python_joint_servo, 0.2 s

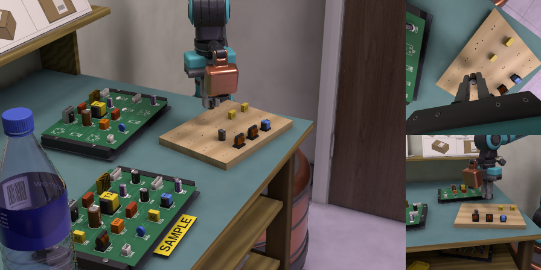R joints -34 -7 111 0 76 -15, 490 294 923, 0 1 -100, -76 65 0, 16. Camera 1655 1109 1582, -72 -52 -46, -58 82 -2
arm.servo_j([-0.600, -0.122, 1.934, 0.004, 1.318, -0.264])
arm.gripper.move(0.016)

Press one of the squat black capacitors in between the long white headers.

arm.servo_j([-0.498, -0.172, 1.965, -0.006, 1.339, -0.162])
arm.gripper.move(0.000)
